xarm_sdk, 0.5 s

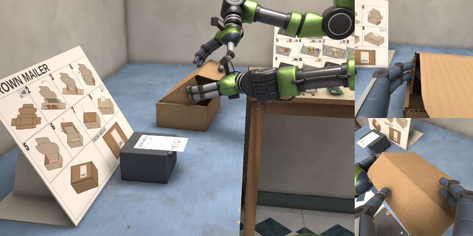R 522 -34 972, 42 52 -74, 76 -65 -2, 101, tips 0 -59 145, 12 58 147, -12 59 146. L 544 102 921, 97 0 -25, 0 -100 -1, 0, tips 0 7 143, 12 -10 146, -12 -10 146. Base. Camera 280 1172 1252, 26 -90 -35, -96 -28 -1
right.set_servo_cartesian([521.9, -34.1, 972.0, -178.2, -42.1, 48.3])
right.set_gripper_position(680)
right.move_thumb(0.0, -59.3, 145.4)
right.move_index(11.5, 58.4, 146.5)
right.move_middle(-11.5, 59.0, 146.4)
left.set_servo_cartesian([543.7, 101.9, 921.1, -178.4, -75.7, -1.8])
left.set_gripper_position(0)
left.move_thumb(0.0, 7.0, 142.9)
left.move_index(11.5, -9.7, 145.8)
left.move_middle(-11.5, -10.2, 146.4)
base.move(0.0, 0.0, 0.0)

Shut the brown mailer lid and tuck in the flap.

right.set_servo_cartesian([522.0, -34.3, 971.8, -178.0, -42.1, 48.1])
right.set_gripper_position(676)
right.move_thumb(0.0, -59.5, 145.4)
right.move_index(11.5, 57.9, 146.6)
right.move_middle(-11.5, 57.2, 146.5)
left.set_servo_cartesian([544.8, 101.7, 920.4, -178.3, -75.5, -1.9])
left.set_gripper_position(125)
left.move_thumb(0.0, 17.9, 144.4)
left.move_index(11.5, -18.7, 146.2)
left.move_middle(-11.5, -18.0, 146.4)
base.move(-0.1, 0.0, 0.0)
